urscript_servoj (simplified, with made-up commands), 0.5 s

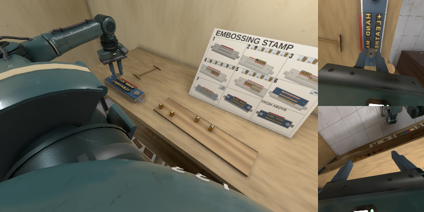R joints 41 112 -14 123 -60 103 -153, 260 -404 257, 0 0 -100, 0 100 0, 110. L joints 104 103 -100 92 87 -94 77, 289 612 84, -1 0 -100, -100 3 1, 26. Torso joints 335. Base. Head 49 47. Camera 81 61 443, 45 52 -73, 76 -65 0
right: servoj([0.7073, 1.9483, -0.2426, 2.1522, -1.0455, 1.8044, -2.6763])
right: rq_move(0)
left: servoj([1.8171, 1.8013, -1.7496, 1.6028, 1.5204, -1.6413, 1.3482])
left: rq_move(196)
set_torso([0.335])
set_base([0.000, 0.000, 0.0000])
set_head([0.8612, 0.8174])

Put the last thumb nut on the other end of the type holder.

right: servoj([0.7088, 1.9488, -0.2445, 2.1530, -1.0462, 1.8037, -2.6768])
left: servoj([1.7837, 1.7672, -1.7379, 1.3416, 1.5107, -1.6058, 1.5207])
left: rq_move(254)
set_base([0.000, 0.000, 0.0001])
